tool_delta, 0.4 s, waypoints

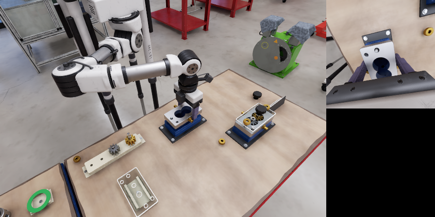R 58 537 504, 0 100 1, 58 1 -82, 76. Base. Camera 615, -5 72 70, 100 7 0

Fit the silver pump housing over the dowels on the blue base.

R500500508500500500490 B500500500
